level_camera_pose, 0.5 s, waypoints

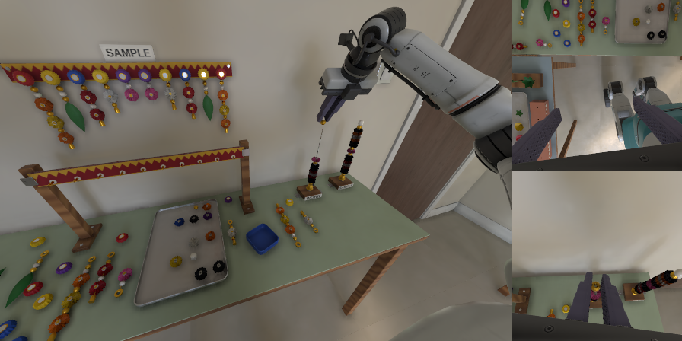R 230 166 580, -6 81 58, 99 0 11, 16. L -323 133 -33, 0 100 0, 90 0 43, 128. Head -26 33. Camera 511, 0 55 83, 100 0 0
R557542395494581558599500511016 L419533242500600500590500543128 E500500

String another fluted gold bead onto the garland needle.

R559542397494581559599500510014 E501500
